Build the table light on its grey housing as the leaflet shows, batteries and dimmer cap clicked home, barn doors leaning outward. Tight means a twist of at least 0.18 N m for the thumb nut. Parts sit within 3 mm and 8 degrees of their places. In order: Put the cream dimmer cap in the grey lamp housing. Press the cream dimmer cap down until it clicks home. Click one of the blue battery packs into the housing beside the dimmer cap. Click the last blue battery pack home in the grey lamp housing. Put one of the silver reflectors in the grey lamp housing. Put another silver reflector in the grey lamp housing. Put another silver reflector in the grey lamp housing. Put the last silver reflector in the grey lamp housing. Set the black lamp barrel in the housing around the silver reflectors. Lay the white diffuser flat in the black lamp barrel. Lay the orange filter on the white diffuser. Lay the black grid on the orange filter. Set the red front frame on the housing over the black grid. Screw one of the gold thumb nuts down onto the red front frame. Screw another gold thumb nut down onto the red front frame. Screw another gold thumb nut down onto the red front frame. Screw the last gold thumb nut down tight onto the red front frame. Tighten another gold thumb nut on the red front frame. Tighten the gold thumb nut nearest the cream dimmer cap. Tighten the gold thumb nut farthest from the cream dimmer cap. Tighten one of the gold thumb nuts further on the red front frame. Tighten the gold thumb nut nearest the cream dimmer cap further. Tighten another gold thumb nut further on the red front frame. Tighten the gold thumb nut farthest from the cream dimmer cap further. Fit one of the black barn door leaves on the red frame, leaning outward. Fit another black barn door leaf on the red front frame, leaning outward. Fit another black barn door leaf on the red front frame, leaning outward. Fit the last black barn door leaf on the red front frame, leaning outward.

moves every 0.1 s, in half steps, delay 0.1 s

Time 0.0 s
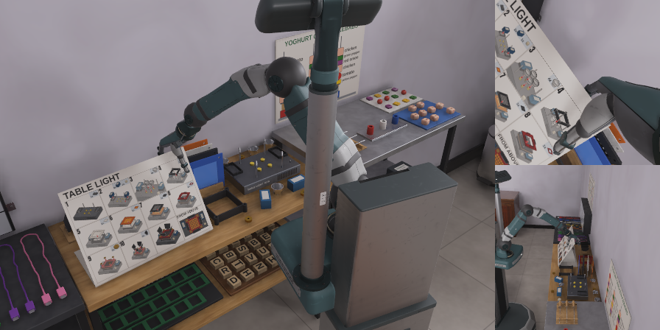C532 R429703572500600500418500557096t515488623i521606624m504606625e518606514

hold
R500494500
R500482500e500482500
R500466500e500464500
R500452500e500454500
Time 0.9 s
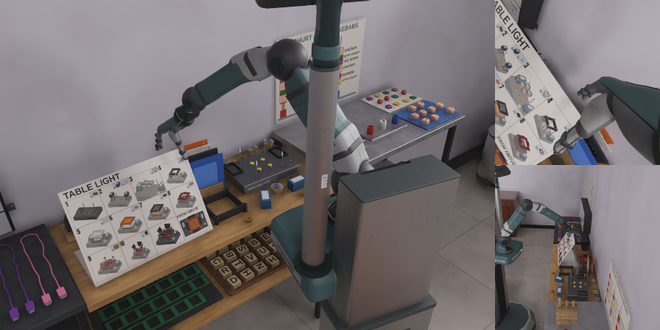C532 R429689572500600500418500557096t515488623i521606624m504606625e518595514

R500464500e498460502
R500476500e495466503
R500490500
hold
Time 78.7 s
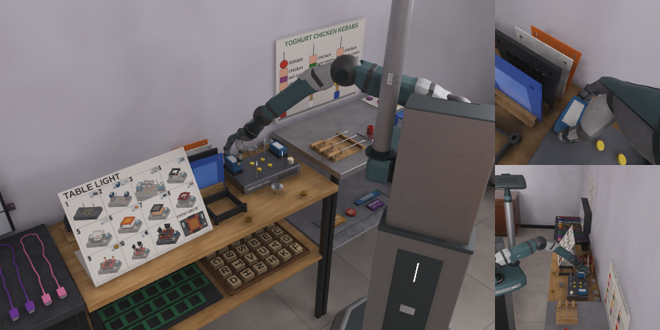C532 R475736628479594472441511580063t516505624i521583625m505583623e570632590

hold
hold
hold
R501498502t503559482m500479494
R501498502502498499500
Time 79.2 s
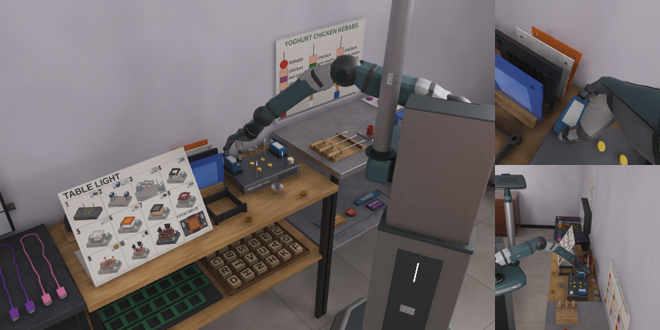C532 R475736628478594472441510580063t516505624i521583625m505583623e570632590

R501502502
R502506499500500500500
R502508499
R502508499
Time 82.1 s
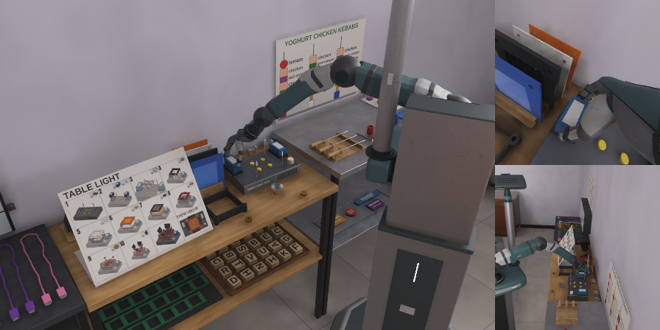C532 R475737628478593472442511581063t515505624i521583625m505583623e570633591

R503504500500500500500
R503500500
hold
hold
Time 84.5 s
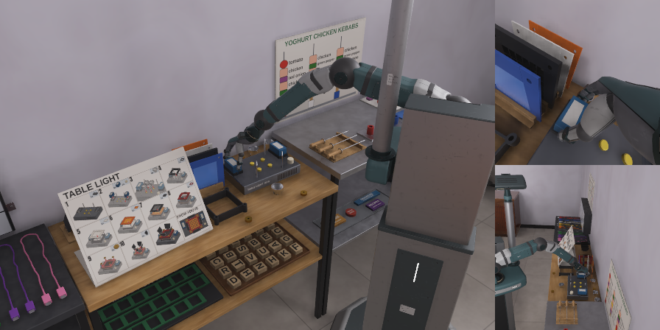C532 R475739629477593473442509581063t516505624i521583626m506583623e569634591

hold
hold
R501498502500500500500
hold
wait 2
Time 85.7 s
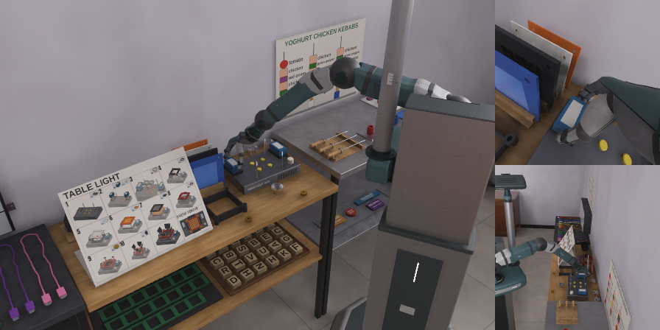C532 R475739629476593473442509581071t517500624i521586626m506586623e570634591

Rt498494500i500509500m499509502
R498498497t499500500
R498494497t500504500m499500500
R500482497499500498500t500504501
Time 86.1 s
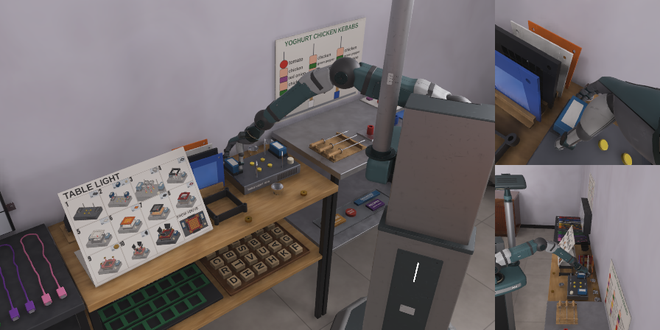C532 R475739629477593472442509581086t515495624i521597626m505596625e569634591

R502468499
R500458500499500498500
R502462499t500501500
R502476499
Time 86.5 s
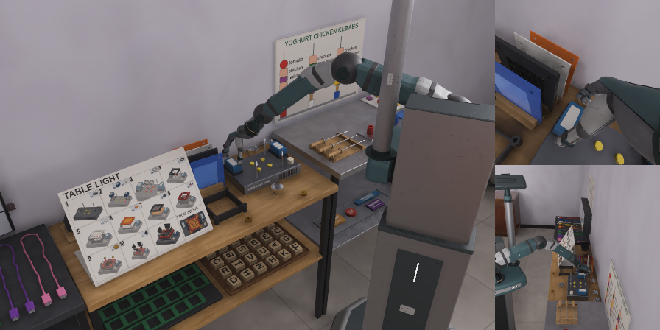C532 R475731628478593472442511581084t515497625i521597626m505596625e571629590

R500488500
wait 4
Rt500498500i500502500m500502501
Rt500495500i501505500m500505501
Rt500492499i502507499m501508500
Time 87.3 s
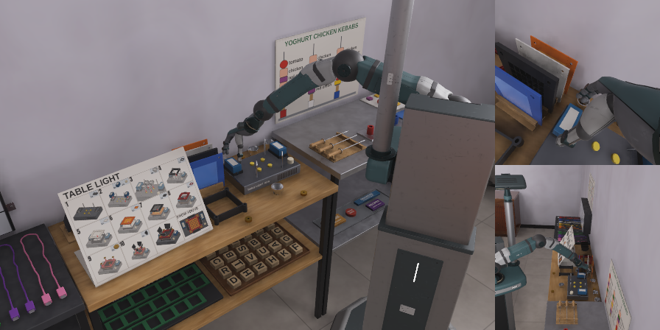C532 R475730628478593472442511581085t515497624i521597626m504597625e571628590

Rt500493498i502506498m502508499
Rt500496499
hold
Rm500501500
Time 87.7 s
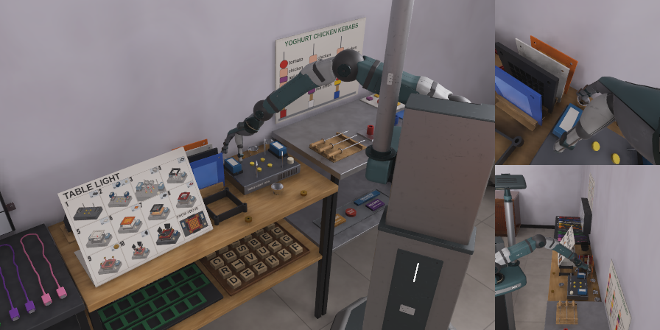C532 R475730628478593472442511581096t515489623i523603625m506605625e571628590

hold
R501496502t500509502i501493500m500489501
R502488503t500511501i501491500m500487500
R503476508t500514501i500491500m500488500
R507458512503498500500t500511500i500492499m500488500
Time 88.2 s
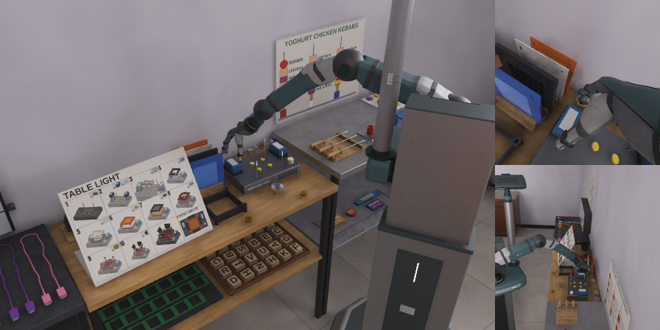C532 R475728629478593472442511581082t515497625i524593626m506595625e572626590

R510448520506496501500t500511500i500490500m500488500
R514452529508494501500t500511500i500490500m500488500
R520466540512494499500t500510500i500489500m500488500
R525482551514492499500t500509500i500489500m500488500
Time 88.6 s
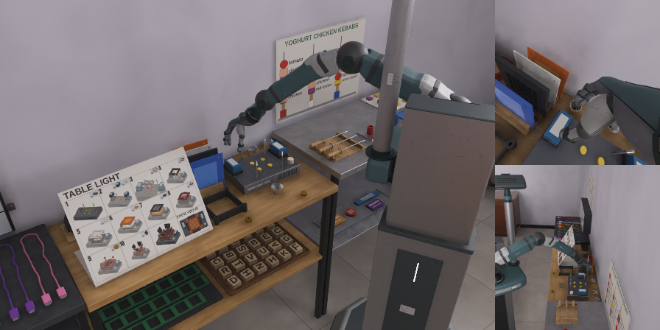C532 R477720633478594475440507580058t515509625i524584626m506583625e574621591

R528494559517490500500t500509500i500488500m500488500
R530498562519490499500t500509500i500487500m500488500
R532498561519490499500t500510500i500488500m500493500
R537500560518492497500t500511500i500493500m500495500
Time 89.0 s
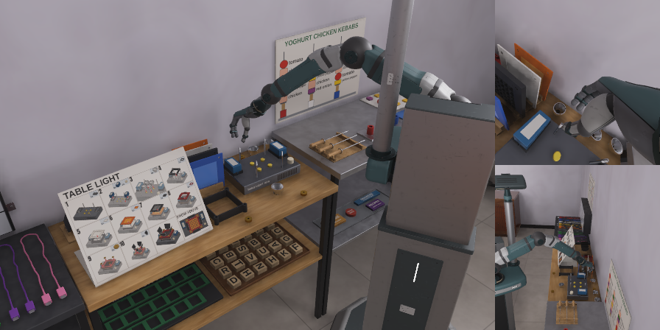C532 R483718645480597485435498576032t515521625i524569626m506568626e577619595

R538502559518492497500t500509498i499494498m500494498
R536504556518492497500t500502500i500499500m500497500
R533514552518492497500t501510497i499494498m500495498
R531530546515492497500t503526490i498487496m499489495
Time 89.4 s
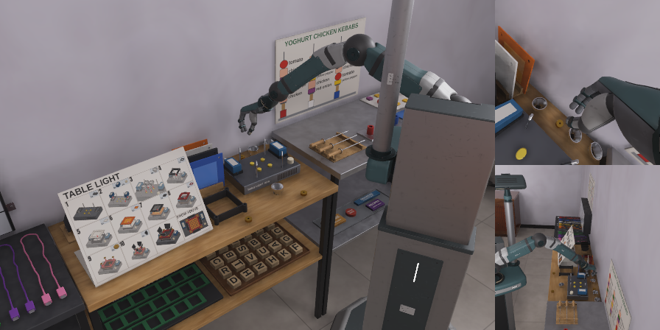C532 R490718658482598497431490571014t515531624i523560625m506561625e581619599

R530544540513494498500t500502500i500499500m500499500
R526554536513496498500t499492503i501506502m501505503
R525558531510496497500m501507503
R523560528510496497500
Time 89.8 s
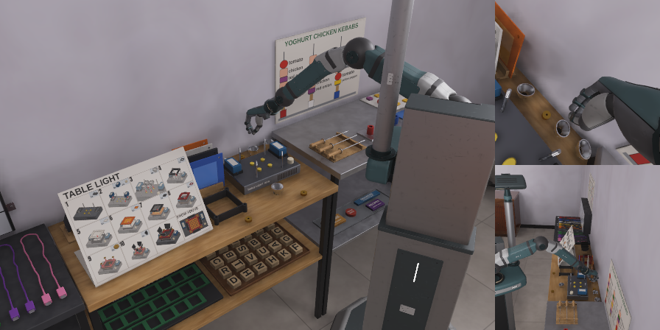C532 R496726667484599506427484567004t516538623i523557625m506558624e581624604

R518558524509496499500
R511558515i500501500
R506550505503500500500
R504534502
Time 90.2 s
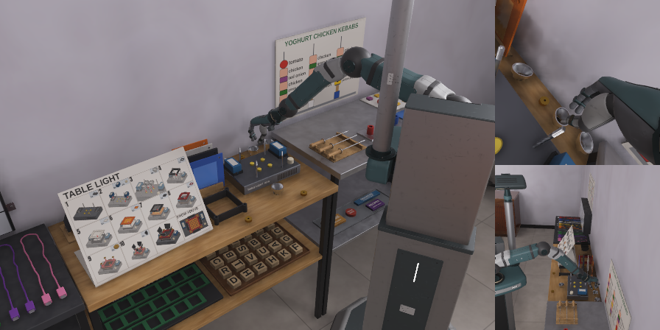C532 R499740672486598511425482564013t515533624i524561625m507561625e580635608

R501518502
R500510500
hold
hold
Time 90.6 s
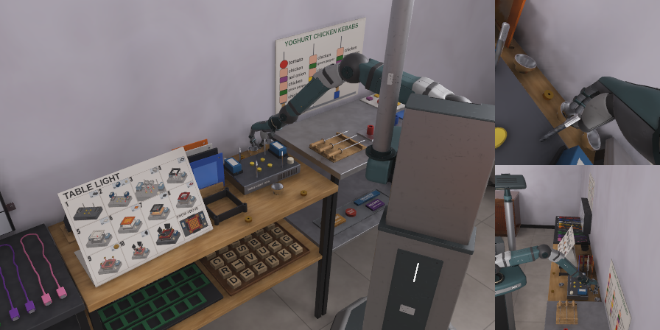C532 R500744672486598512425481564013t515533624i524561625m507561625e580637608

hold
hold
R502514499
R502526499500498497500
R502532499
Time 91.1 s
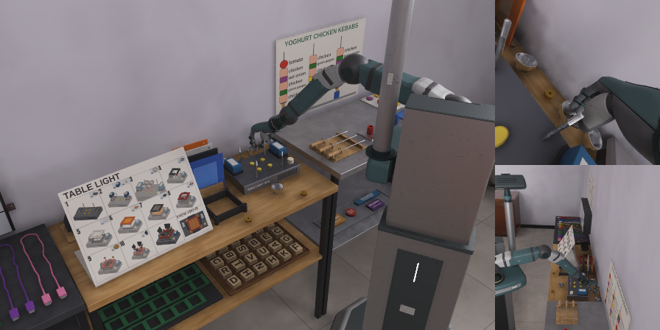C532 R500747672486598512425482564013t515533624i524561625m507561625e580640609

R500526500
R500516500
hold
hold
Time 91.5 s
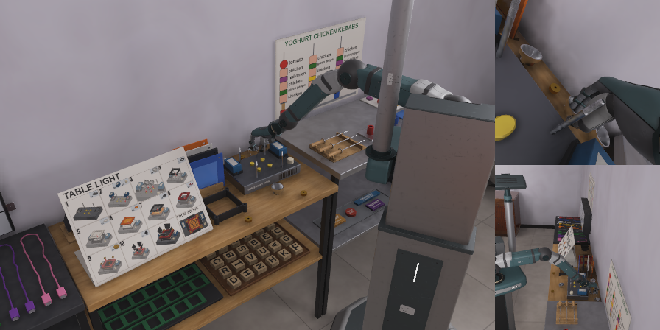C532 R500751672487598512425482563013t515533624i524561625m507561625e579643609

hold
Rt500505500i500495500m500496500
hold
Ri500495500m500495500
Rt500504500i500494500m500495500
Rt500504500i500494500m500495500
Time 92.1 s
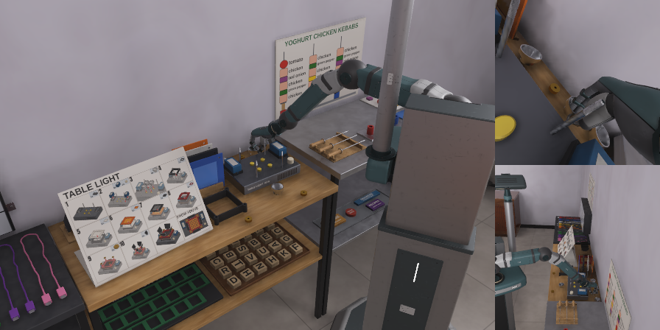C532 R500751672487598512425482563005t516537624i524557626m507557625e579643609

Rt500499500i500500499m500495500
Rt500506498i499497499m499498499
Rt501514495i498494497m499496497
Rt502521492i498490497m499494496
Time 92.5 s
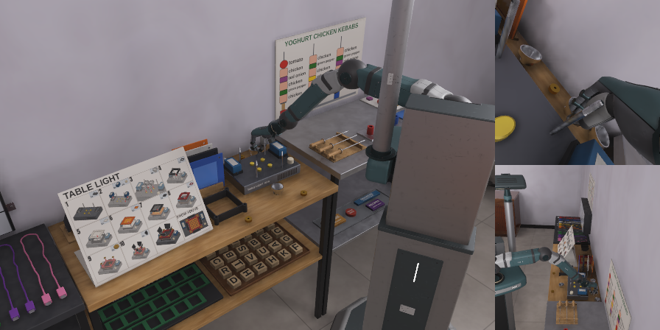C532 R500750672487598512425482563003t515536625i524555626m507553626e579643609

Rt502521492i498489496m499492496
hold
hold
R500496500m500492495
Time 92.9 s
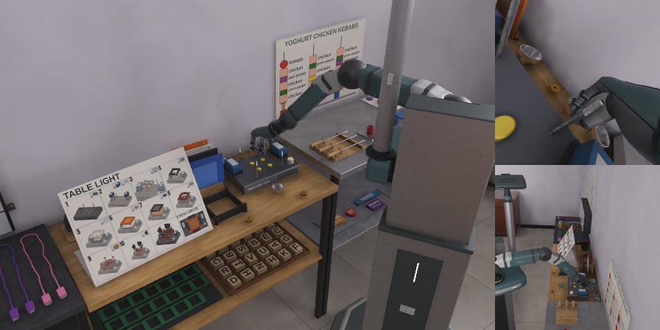C532 R500750672487598512425482563001t515538624i524554626m506554625e579643609

R500490500t503520492
R499472496
R500450490
R499426481500498500500
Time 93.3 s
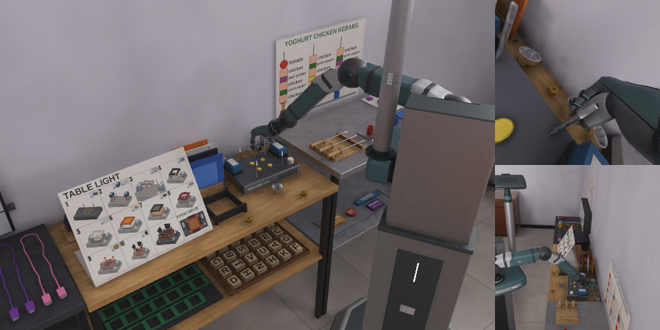C532 R500748672487598512425482563000t515539624i524554626m507554625e580640609

R498406474500496500500
R497396465500496500500
R496396458499494498500
R496414444499492498500
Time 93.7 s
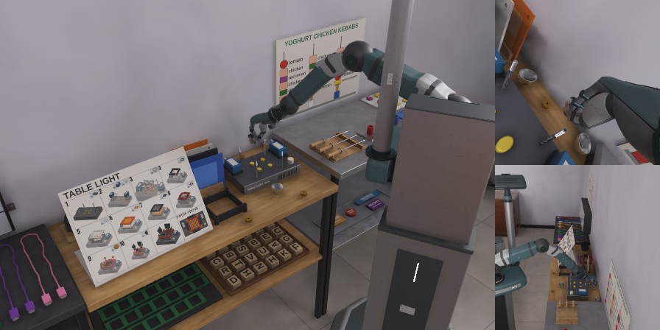C532 R499730666486598512423481561000t515539624i524554626m507555625e582624604

R496442424499490498500
R497476408500488500500
R497506398500486500500
R500532406499486498500t504519493m498491496
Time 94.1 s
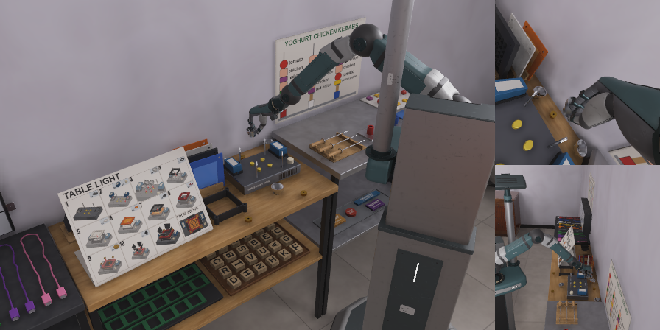C532 R499717651485598511419482556000t515539624i524554626m507555625e584610596

R502554424499488498500
R501558450
R498546474
R499526491500498500500
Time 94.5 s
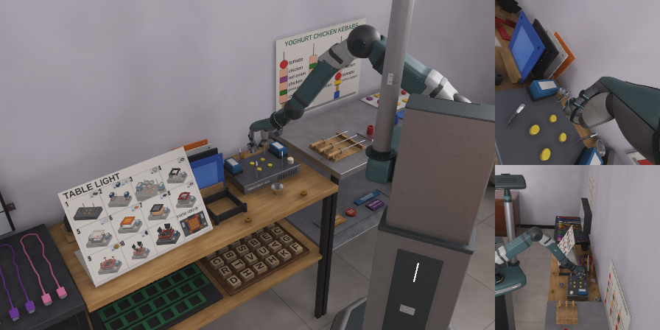C532 R499726636485598510415482549000t515538624i524554626m507554625e581611592

R500512497
hold
hold
R500500500
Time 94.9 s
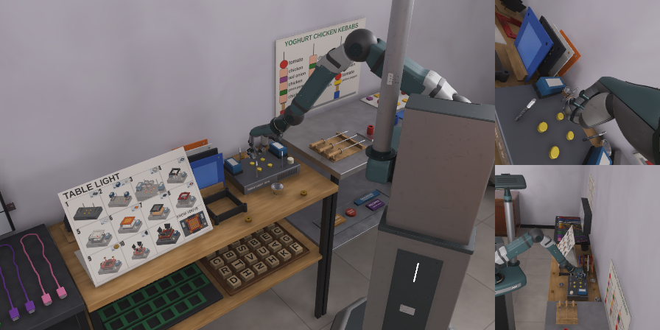C532 R499730635485598510414482549000t515538624i524554626m506554625e579613592

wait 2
R500510500501500504500
R502524499502500506500
R502536499503500508500
R502540499504500509500
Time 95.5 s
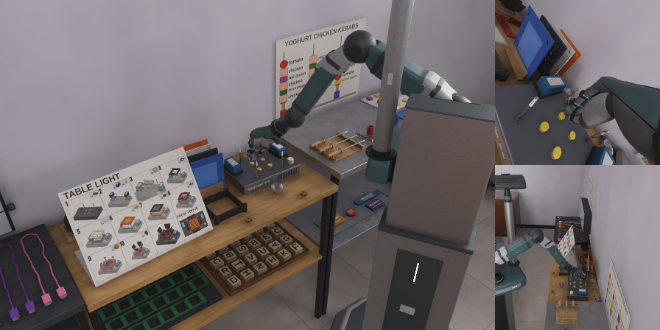C532 R499733635483598511415480549000t515538624i524554626m506554625e578616593

R502534499
R502522499
R500510500501500502500
hold
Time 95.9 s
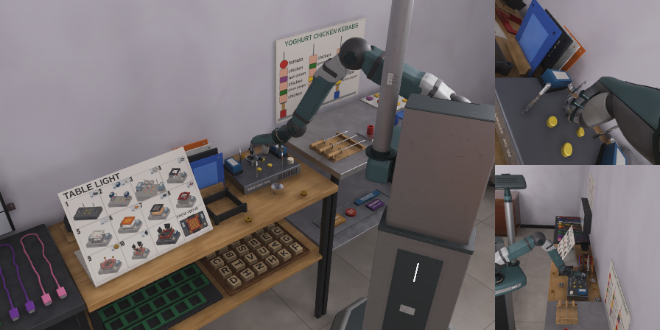C532 R499739634479597513416476548000t515538624i524554626m506554625e576620594

hold
Rt505520492i497489495m499492496
hold
hold
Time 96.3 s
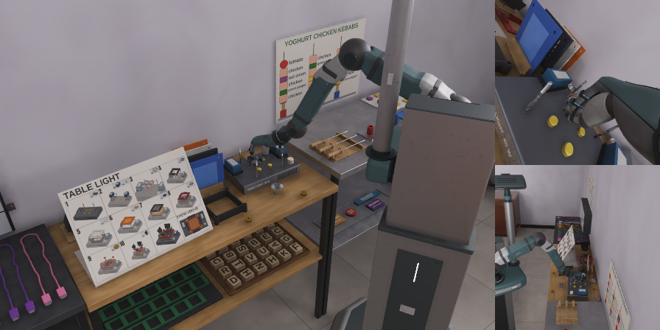C532 R499739635479597513416475548000t515538624i524553626m506554625e576621594

Rt502510497i498495498m500496498
Rt499500500i500500501m501500500
Rt500498500i500502500m500502500
Rt500496500i500504500m500504500
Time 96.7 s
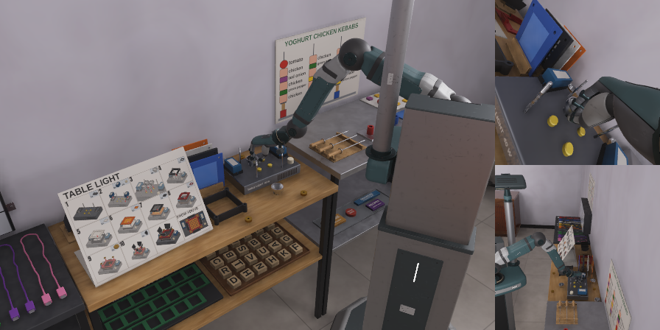C532 R499739635479597513416475548002t515538625i524555626m507555625e576621594

Rt500495500i500507499m500506500
Rt500495500i500507499m499506500
Rt500498499i500503499m499503500
Rt500500499
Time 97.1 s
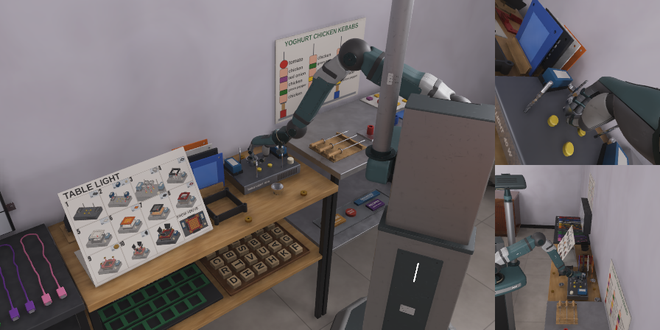C532 R499740635479597513416475548013t515533625i524560625m507561625e576621594

R500492500t500501500i500499500m500499500
R500480500
R500468500
R500458500
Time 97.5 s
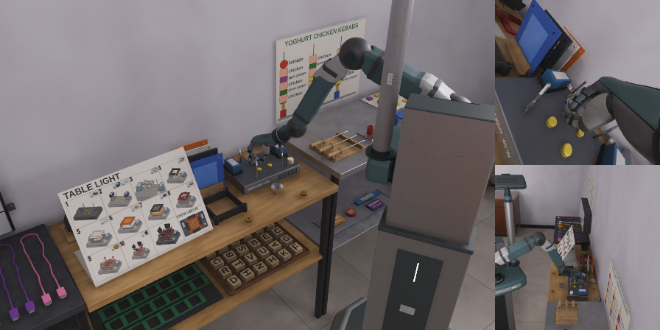C532 R499737635479597513416475548013t515533624i524561625m506561625e577618593

R500462500
R500478500
R502492499
R500498500
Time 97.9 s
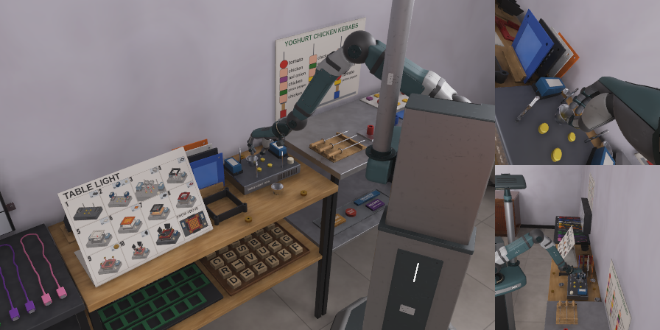C532 R499731635479597513416475548012t515533624i524561625m506561625e579614592

hold
hold
R503488510i500501500m500501500
R506472528503502498500
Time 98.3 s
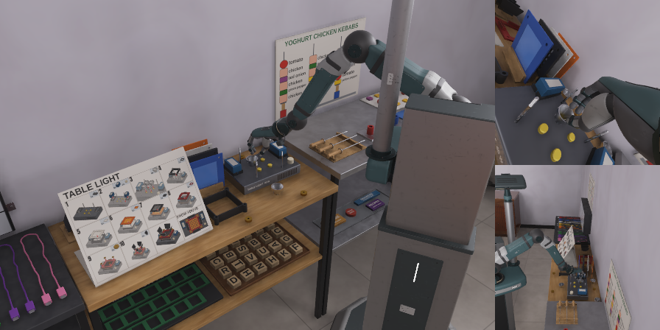C532 R499730635479597513416475548013t515533624i524561625m506561625e579614592

R513454555505504494500
R521444579507504492500
R527452602509506491500
R534470614510506490500
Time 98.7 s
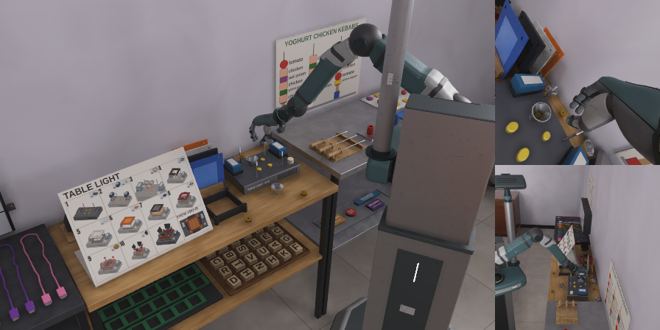C532 R503720651484597518417477550014t515533624i524562625m506562625e585609596

R539496618511506487500
R542518615511504487500
R541550604509504489500
R538574589509504491500
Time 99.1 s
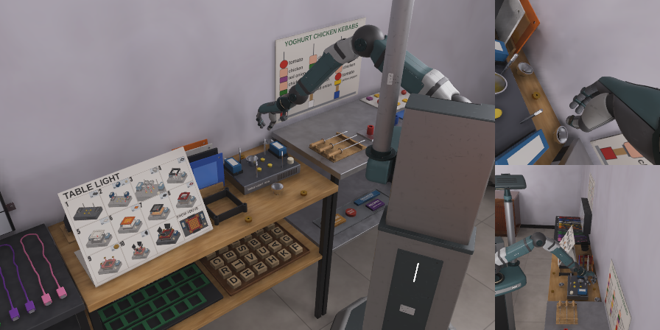C532 R510722672493597525416480551014t515533624i524562625m506562625e587614603

R531592566505504494500
R524594547505502496500
R514574527
R507546510
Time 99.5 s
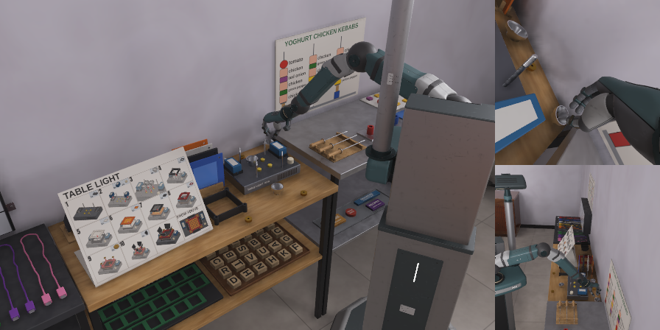C532 R516740685498596528417483552014t515533624i524562625m506562625e587630612

R503520500
R502508499500500500500
R500502500
hold
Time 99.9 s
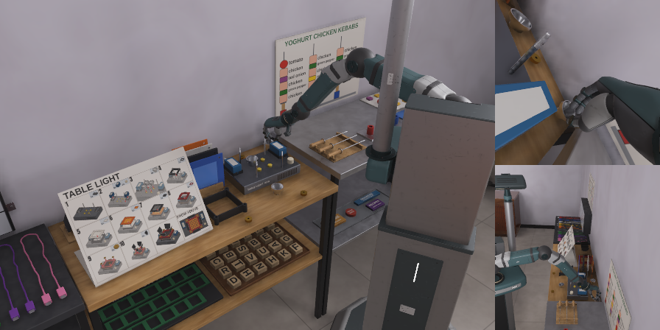C532 R516745685498596528417483552014t515533624i524562625m506562625e586635614

hold
hold
R500514500
R501528502
R503534500
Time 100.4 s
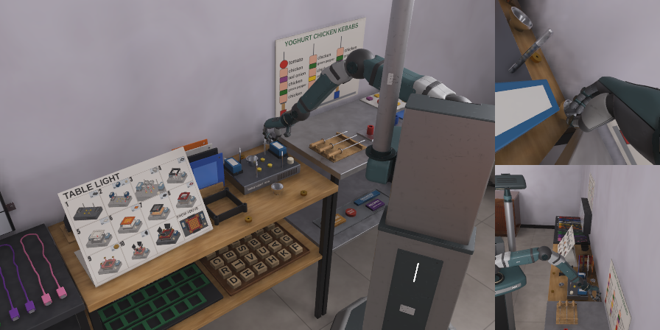C532 R516746685498596528417483552014t515533624i524562625m506562625e586636614

R503528500501500502500
R502516499
hold
R500500500
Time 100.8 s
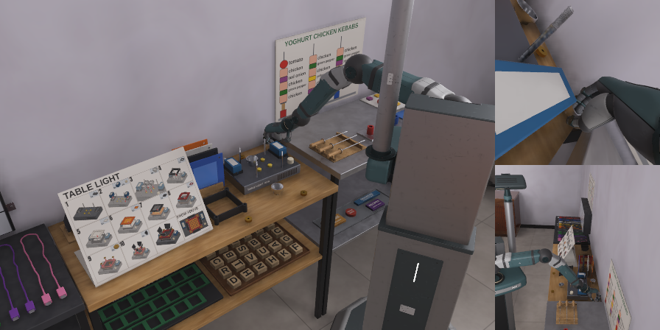C532 R516751686497596529417482553014t515533624i524562625m506562625e586641615

hold
Rt500505500i500496500m500496500
hold
Rt500505500i500496500m500495500
Rt500505500i500496500m500495500
Rt500501500i499500500m501500500
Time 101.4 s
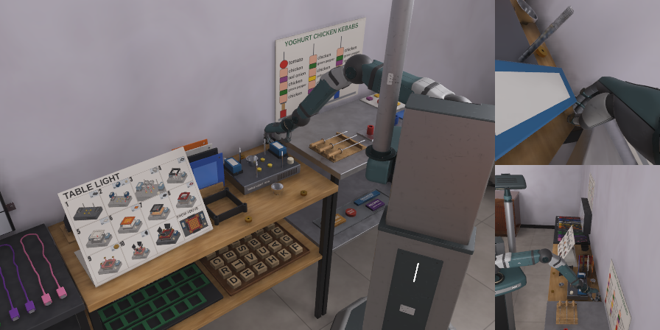C532 R516751686497596529417482552006t515537625i524558625m506558625e586641615

Rt501508497i499498499m500497498
Rt502515494i499494498m499494497
Rt502519492i499491497m499492496
Rm499492496
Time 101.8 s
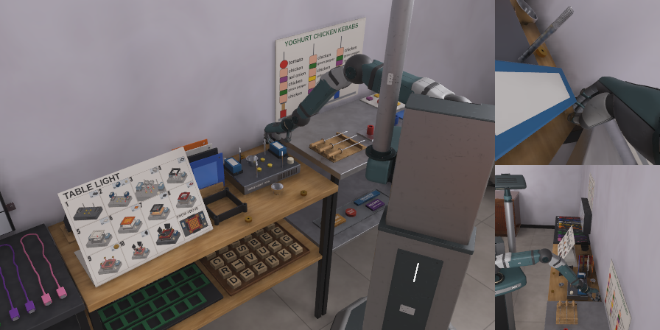C532 R516751686497596529417482552002t516540624i524557625m506557625e586641615

hold
Rt501516493
R502496499
R500484497
R503462490
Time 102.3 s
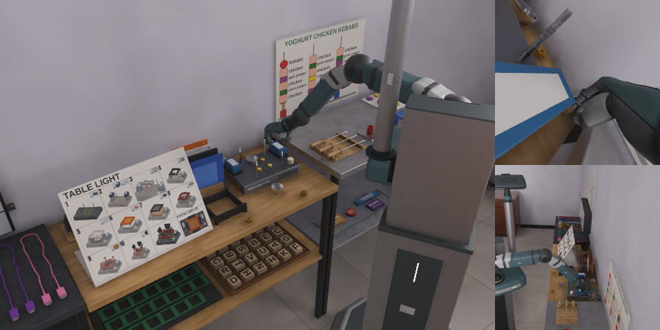C532 R517750685497596529417482552001t515541623i524556625m506556624e586639615

R506438481500498500500
R511416465500496500500
R515402452
R517394445499496498500
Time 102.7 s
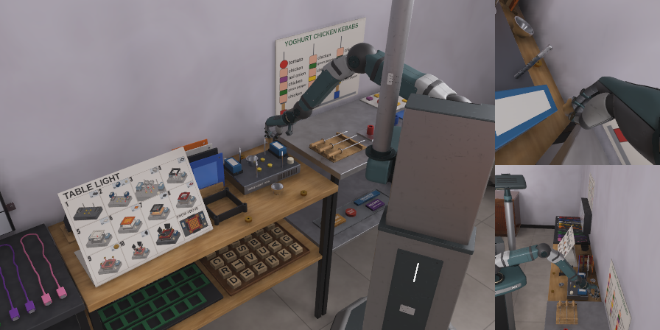C532 R518739681497596529416481551000t515541623i524556625m506556625e587628612

R516394441499494498500
R507404438500492500500
R493420433500492500500t501514494
R472450424499488498500
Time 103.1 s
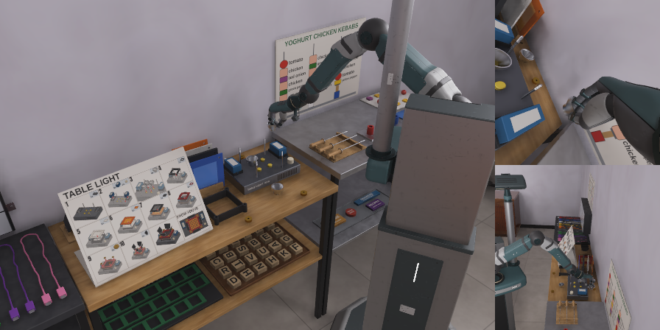C532 R520718669495595529414481548000t515541623i524556625m506556625e592607603

R453484415499484498500
R452522414500484500500
R460548418500484500500
R478570432500488500500
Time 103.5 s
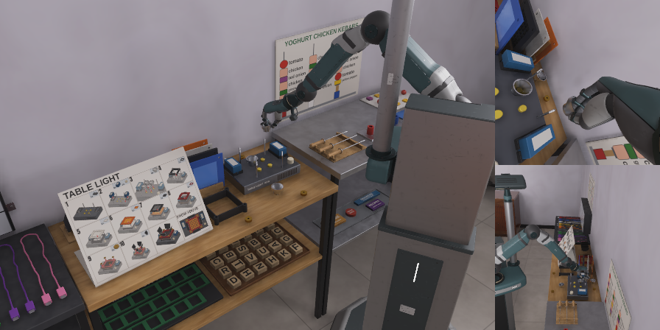C532 R512715651492596529409481538001t515541623i524556625m506556625e589603594

R488578449500492500500
R495564469
R498542487
R499520496
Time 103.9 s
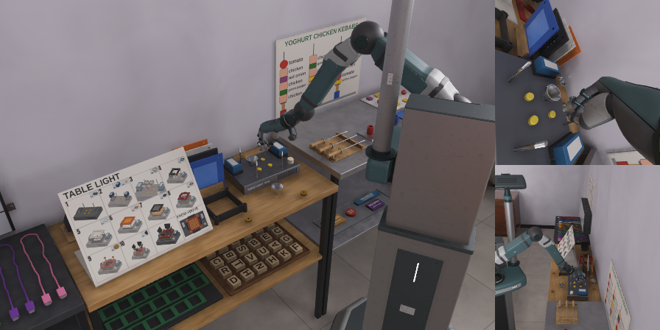C532 R510728642491596528407482533001t515541623i524556625m506556625e584609594

R500508497500500500500
hold
R500500500
hold
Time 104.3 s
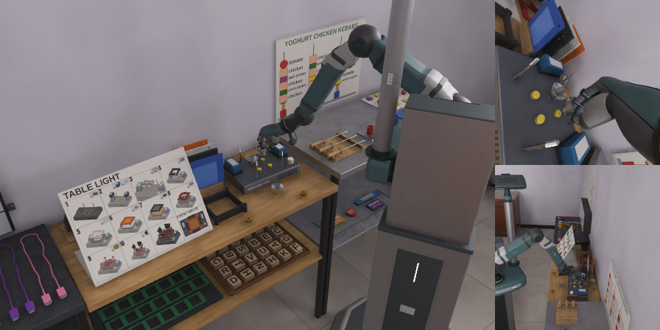C532 R510731642491596528407482533001t515541623i524556625m506556625e583611595

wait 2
R502510499501500504500
R502522499502502506500
R504534499503502508500
R503538500504502509500
